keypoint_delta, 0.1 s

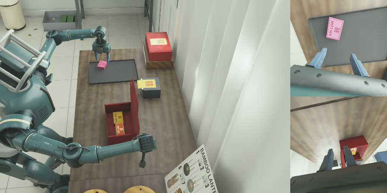R 18 1177 837, -10 85 52, -99 -1 -17, 30. L -244 1228 1575, 0 100 -1, 98 0 -21, 66. Base. Camera 1341, 2 71 71, 100 -3 0

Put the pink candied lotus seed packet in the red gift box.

L487515550499500496501500502 B500500500
